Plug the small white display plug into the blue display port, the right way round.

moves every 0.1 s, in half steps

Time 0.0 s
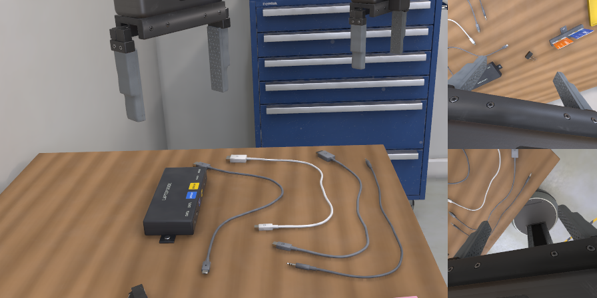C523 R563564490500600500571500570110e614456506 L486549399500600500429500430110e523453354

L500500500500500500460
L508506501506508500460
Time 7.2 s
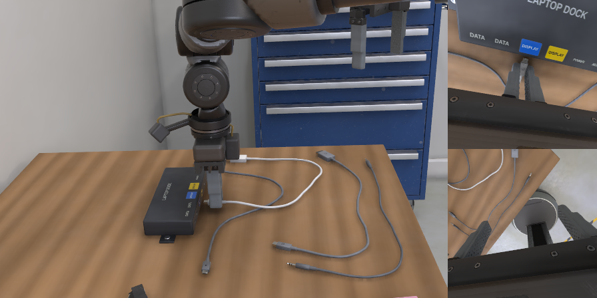C523 R564564490500600500571500570110e614456506 L490616464500600500507500600009e501520410

L488498502
L488498502
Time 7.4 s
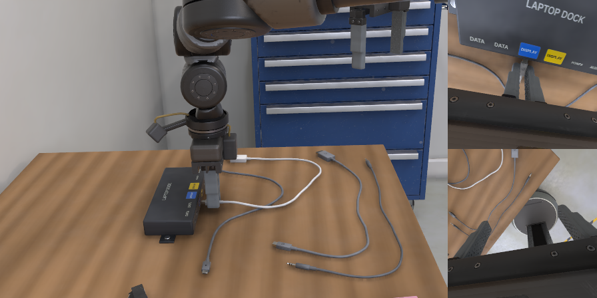C523 R564564490500600500571500570110e614456506 L490616464500600500507500600009e501520411

L489498500
L489500500499500502500
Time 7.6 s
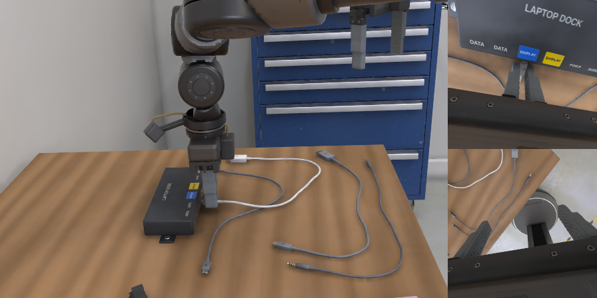C523 R564564490500600500571500570110e614456506 L489616464501600500507500600009e501520411

L487500501
L482500502500500504500
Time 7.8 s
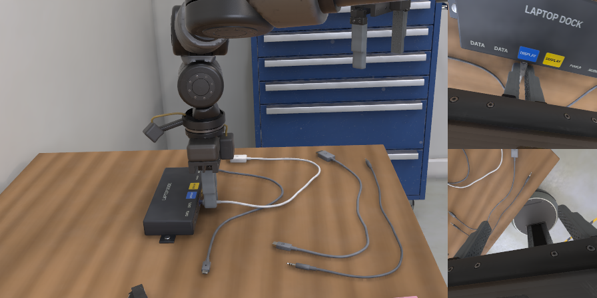C523 R564564490500600500571500570110e614456506 L488616464501600499508501600009e501520412

L480500503
L480500503
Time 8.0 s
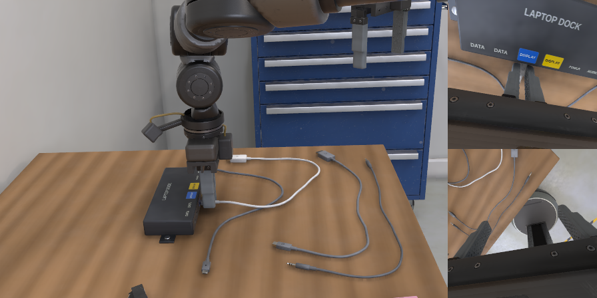C523 R564564490500600500571500570110e614456506 L488616464500600500508500600009e501520412

L478500502
hold
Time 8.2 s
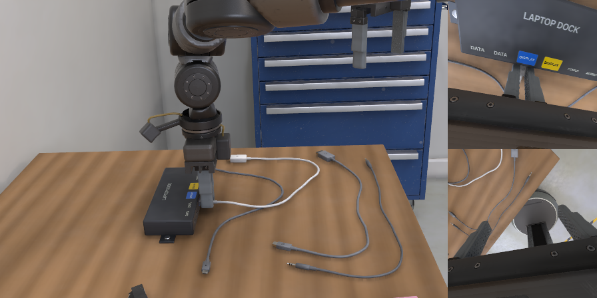C523 R564564490500600500571500570110e614456506 L487616464500600500508500600009e501520412

L484500502
hold
hold
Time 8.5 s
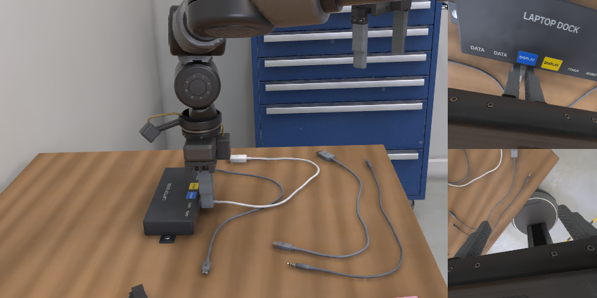C523 R564564490500600500571500570110e614456506 L487616464500600500508500600009e502520412

L490500503501500503500
L495500502
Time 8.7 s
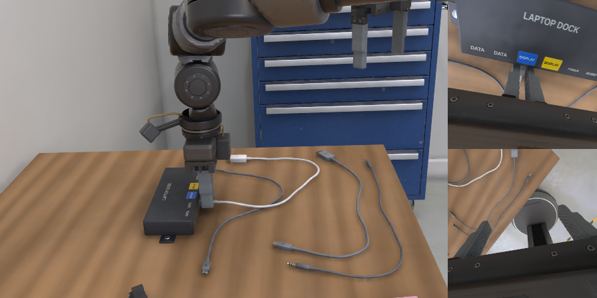C523 R564564490500600500571500570110e614456506 L487616464500600500508500600009e502520412

L500500500
L504500500
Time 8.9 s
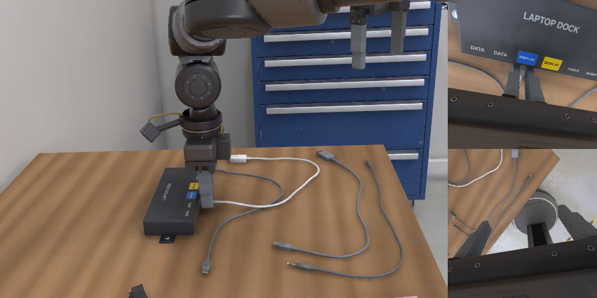C523 R563564490500600500571500570110e614456506 L487616464500600500508500600009e501520412

L506500500
hold
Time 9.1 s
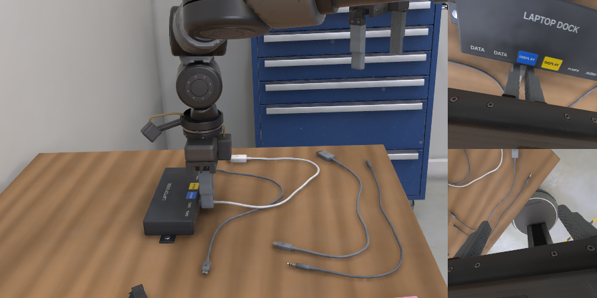C523 R563564490500600500571500570110e614456506 L487616464499600500508500600009e501520411

hold
L504498501499500497521
L502498501
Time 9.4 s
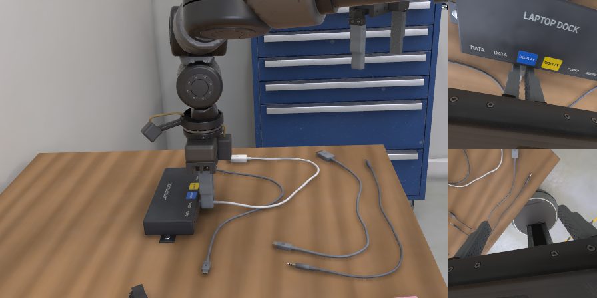C523 R563564490500600500571500570110e614456506 L487616464499600500508500600009e501520411

hold
hold
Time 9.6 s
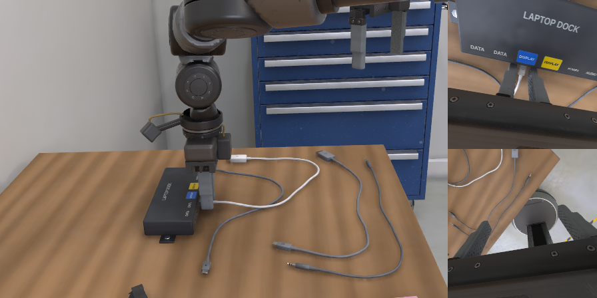C523 R564564490500600500571500570110e614456506 L487616464500600500508500600026e501520412

L500500500
hold
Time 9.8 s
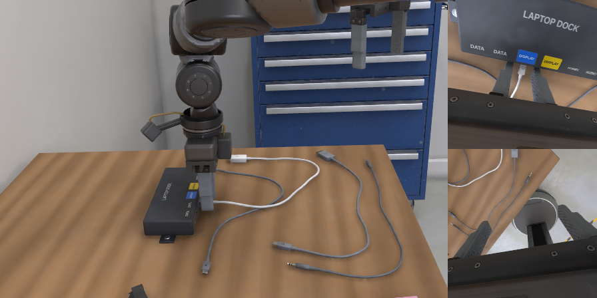C523 R564564490500600500571500570110e615456506 L487616464500600500508500600030e501520412

hold
hold
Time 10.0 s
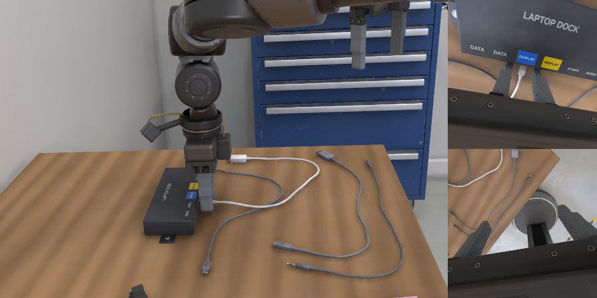C523 R563564490500600500571500570110e614456506 L487616464500600500508500600030e501520412

hold
L513454499
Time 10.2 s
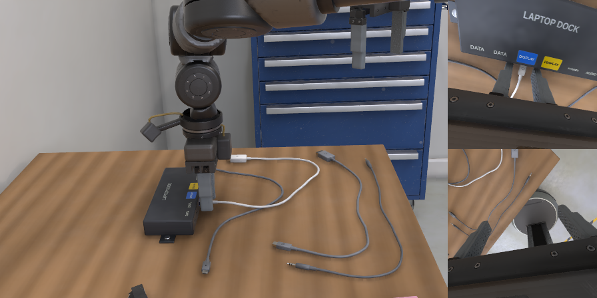C523 R564564490500600500571500570110e614456506 L487616464500600499508501600030e501520412

L527408498e491434479
L541378499e492404477
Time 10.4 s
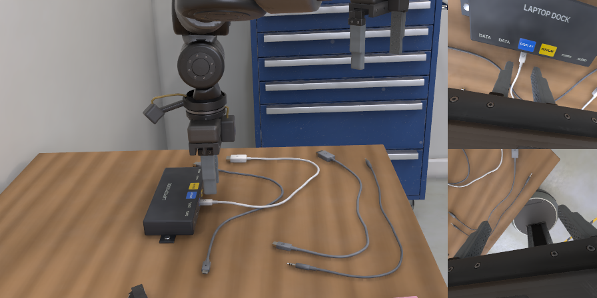C523 R563564490500600500571500570110e615456506 L490606464500600500508500600030e500515410

L550390494500500500500e498402482
L538426496e502430490
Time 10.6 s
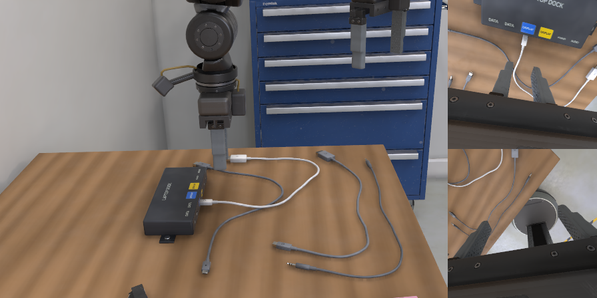C523 R564564490500600500571500570110e615456506 L495595464499600501508499600030e500505408

L517470496
hold
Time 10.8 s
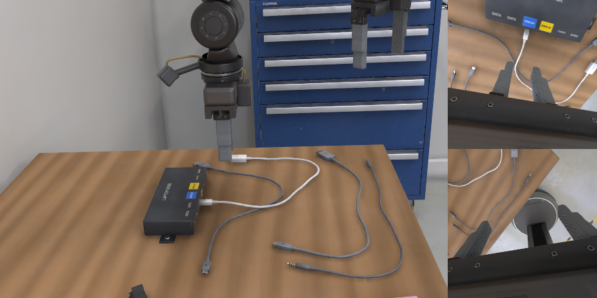C523 R564564490500600500571500570110e614456506 L496594464499600500508500600030e500502407

hold
hold
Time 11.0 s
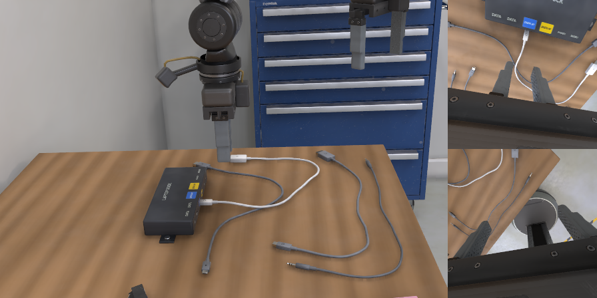C523 R563564490500600500571500570110e614456506 L496594464500600500508500600030e500502407

hold
hold
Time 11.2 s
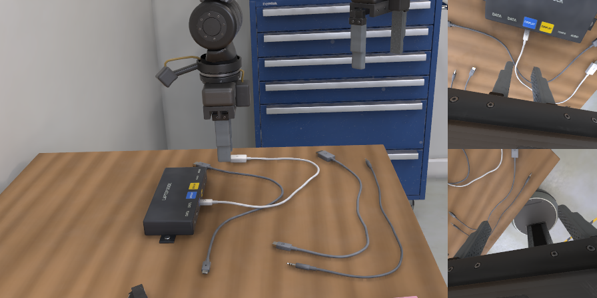C523 R564564490500600500571500570110e614456506 L496594464500600500508500600030e500502407

hold
hold
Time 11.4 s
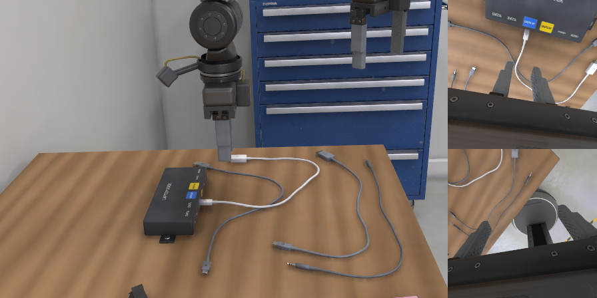C523 R564564490500600500571500570110e614456506 L496594464500600500508500600030e500502407

hold
hold
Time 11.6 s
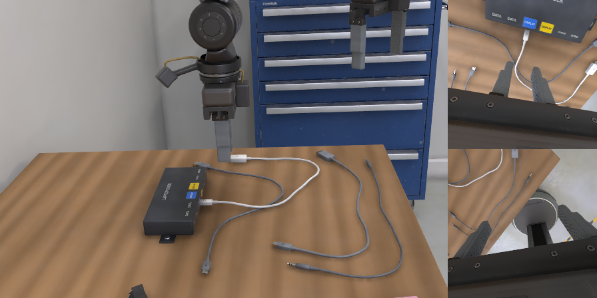C523 R563564490500600500571500570110e614456506 L496594464500600500508500600030e500502407

hold
hold
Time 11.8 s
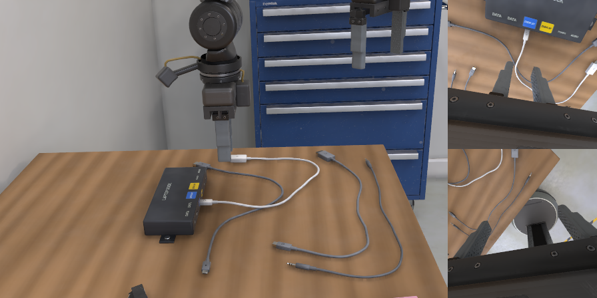C523 R564564490500600500571500570110e614456506 L496594464500600500508500600030e500502407

hold
hold
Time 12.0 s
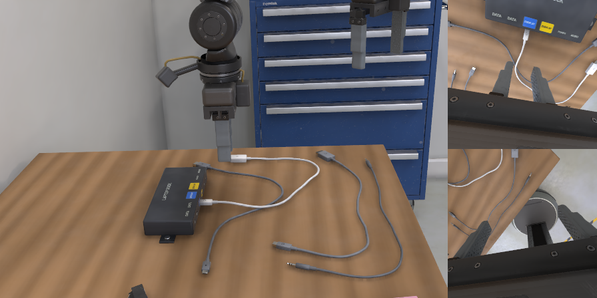C523 R564564490500600500571500570110e614456506 L496594464500600500508500600030e500502407

hold
hold
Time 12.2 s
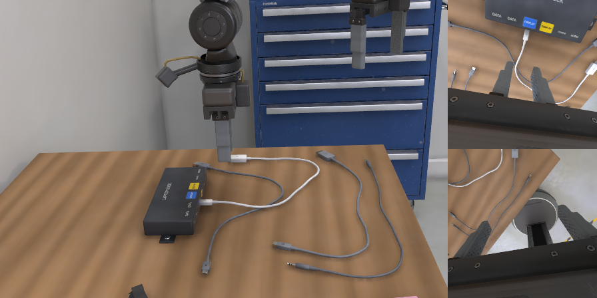C523 R563564490500600500571500570110e614456506 L496594464500600500508500600030e500502407

done
